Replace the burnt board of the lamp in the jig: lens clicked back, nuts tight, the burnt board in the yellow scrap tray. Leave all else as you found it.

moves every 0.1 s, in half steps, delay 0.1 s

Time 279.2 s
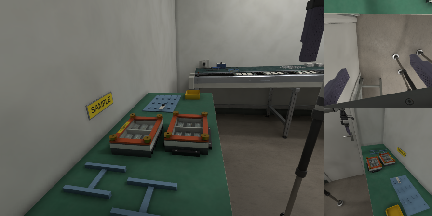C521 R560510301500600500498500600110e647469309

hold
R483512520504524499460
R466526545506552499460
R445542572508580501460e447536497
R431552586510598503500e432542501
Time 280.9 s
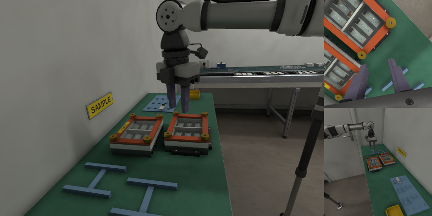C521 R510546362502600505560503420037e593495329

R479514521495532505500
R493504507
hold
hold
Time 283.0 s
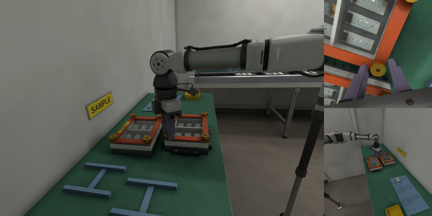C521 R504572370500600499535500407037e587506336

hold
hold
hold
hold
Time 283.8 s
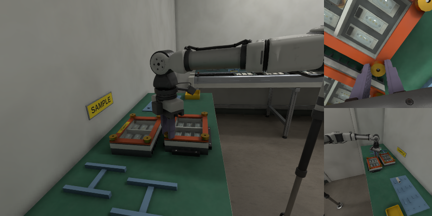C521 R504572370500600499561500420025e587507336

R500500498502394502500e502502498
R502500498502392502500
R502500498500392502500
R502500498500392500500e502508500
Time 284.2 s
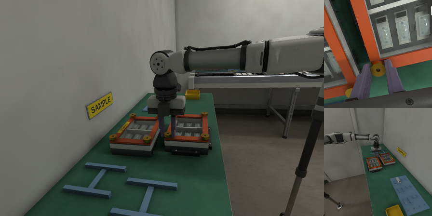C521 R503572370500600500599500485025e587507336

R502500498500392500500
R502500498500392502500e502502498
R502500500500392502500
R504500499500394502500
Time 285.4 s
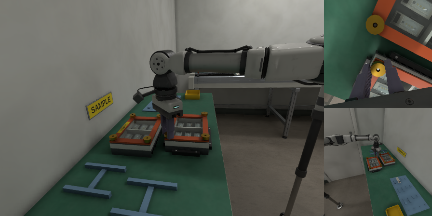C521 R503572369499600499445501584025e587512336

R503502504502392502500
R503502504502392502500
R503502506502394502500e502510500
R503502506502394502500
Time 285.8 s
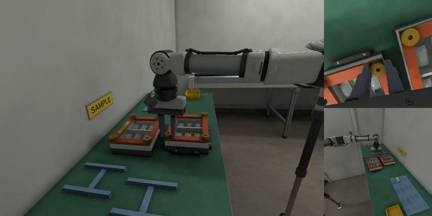C521 R503572369500600499402500522025e588514337

R503502506502416502500
R501502506502456502500
hold
hold
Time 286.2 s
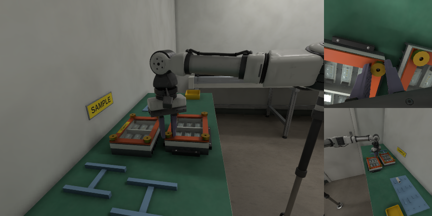C521 R504572369500600499403500474025e588515337

R501502506502502500510
R501502506502502500509
hold
hold
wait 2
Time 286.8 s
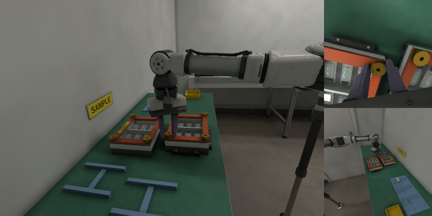C521 R504572370500600499403500474034e588516337

R501500494
R506500471
R511500450e521496475
R509498459
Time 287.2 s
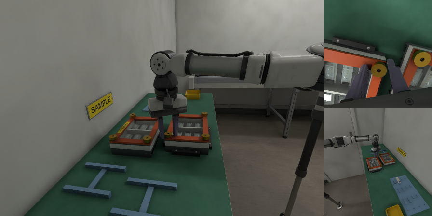C521 R504572368500600500403500475034e589516336

hold
hold
R500502500500500500467
hold
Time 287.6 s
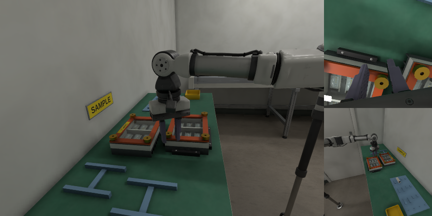C521 R505572363500600500403500475034e591515334

hold
hold
hold
hold
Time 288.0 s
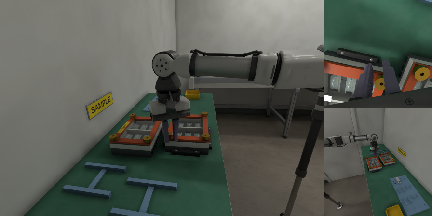C521 R505572362500600500403500475011e591515333

R502500502
R510500511
R519500520
R519500522
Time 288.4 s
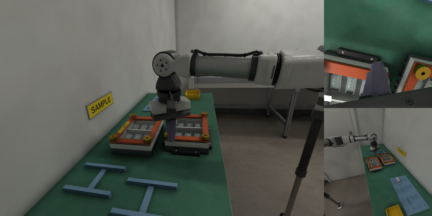C521 R506572363500600500403500475000e591516333

R515500522
R503500538
R491502552
R478502547e473494528
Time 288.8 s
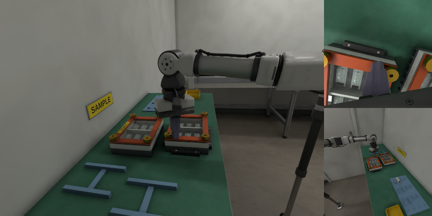C521 R509572368500600499403500474000e592517333

R473502526
R458500504500500502500
R446500485
R454500472
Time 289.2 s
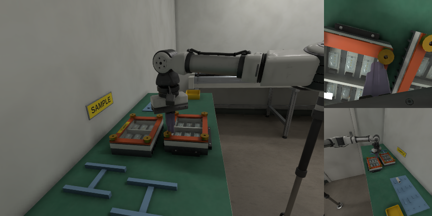C521 R504572376500600500403501475000e586516339

R475500465
R496500452
R512500440
R526500450e524494467
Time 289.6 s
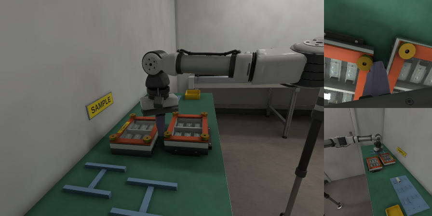C521 R497572370499600501403499475000e584515342

R529500474e524498471
R540502497e526506470
R548502510e532512468
R541502517
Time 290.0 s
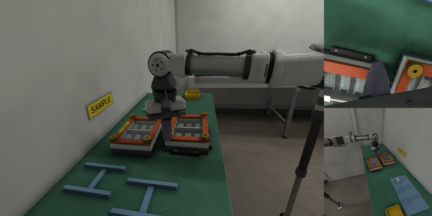C521 R503572364499600500403499474000e589515335

R523502523
R503500536
R490502550
R478502545
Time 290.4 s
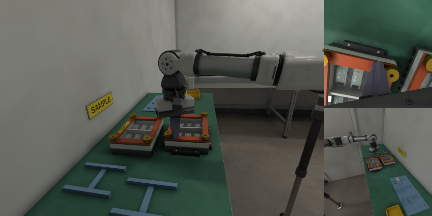C521 R509572368500600499403499474000e592517333

R473502526
R458500502
R448500487
R456500476e479484523
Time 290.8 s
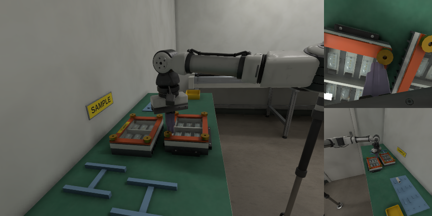C521 R504572375500600500403500475000e586516339

R475498467
R496498452
R510498438
R523500446
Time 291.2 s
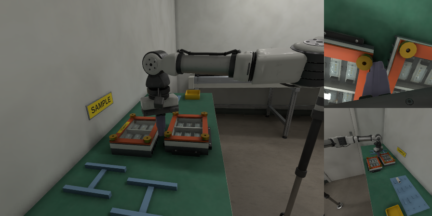C521 R498572371499600501403499475000e584514342

R529500472
R540500497
R548502510e530506468
R541502517
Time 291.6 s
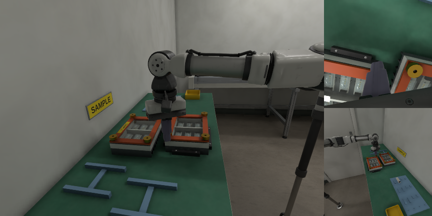C521 R503572364499600500403499474000e589516335

R523500523
R503500538
R488500550
R477500543
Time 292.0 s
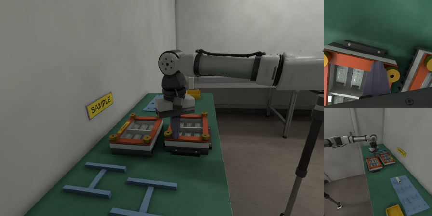C521 R509572368500600499403499474000e592517333

R475502525
R470500504
R469500494
R477500495
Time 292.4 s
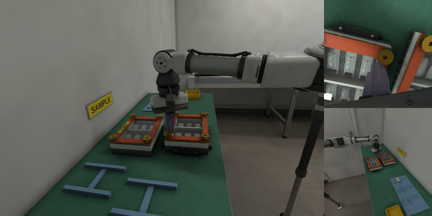C521 R505572375500600500403500475000e587517338

R488500502498500500533
R495500505
Re498490500
R500500500
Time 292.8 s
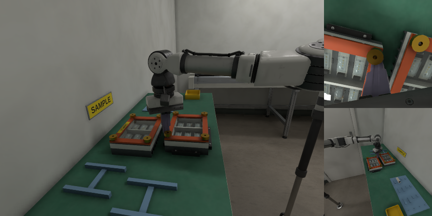C521 R502572375500600499403500475000e585516341

hold
hold
R501500496
R507500475
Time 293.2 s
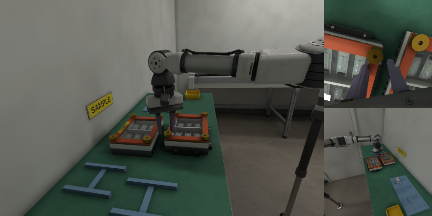C521 R502572375500600499403500475033e585515340

R510500454
R509500462
hold
hold
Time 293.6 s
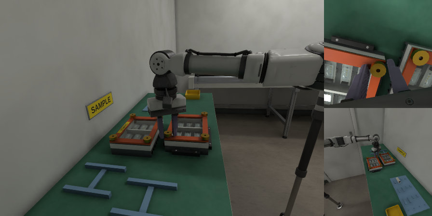C521 R504572369500600499403500475033e588515337

R500500500500500500467
hold
hold
hold
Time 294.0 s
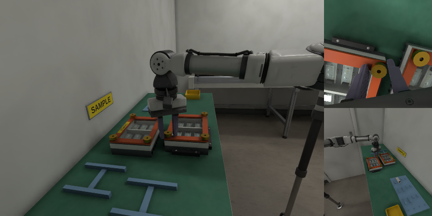C521 R504572369500600499403500475033e588515337

hold
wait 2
R500496500
R500490500
R500486500
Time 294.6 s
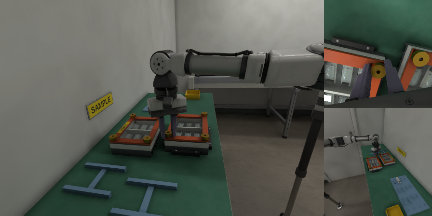C521 R504572369500600499403500475024e588515337

R500486500
hold
R500496500
hold
